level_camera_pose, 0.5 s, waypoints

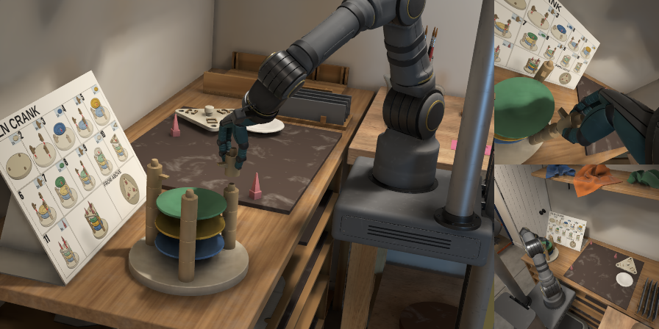R 6 530 1288, -1 100 -1, -57 0 82, 21, tips 13 21 104, 18 55 106, 3 54 105. Base. Camera 1589, 2 39 92, 100 -6 0
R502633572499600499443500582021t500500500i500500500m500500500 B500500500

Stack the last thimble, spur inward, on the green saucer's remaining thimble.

R501633573499600500442500581006t502517495i499488496m500496498
